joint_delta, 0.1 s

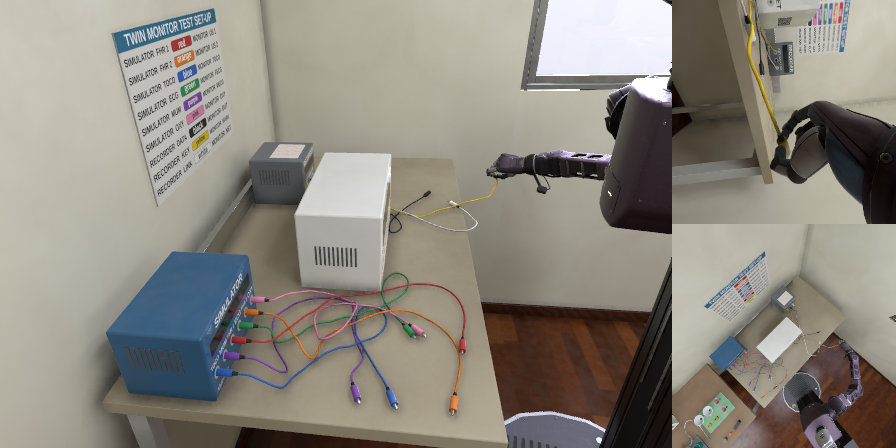R joints -32 41 40 73 134 -28 -133, 320 -614 41, 55 -55 -64, 84 37 40, 2, tips 15 28 90, 18 48 92, 6 38 52, -9 37 46, -18 35 42. Torso joints 713. Base. Camera 316 854 666, 31 -81 -49, -94 -33 -4

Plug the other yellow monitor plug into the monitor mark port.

R500500500500500500500498t501508496i500491495m500500500r500499500l500500500 B500500500
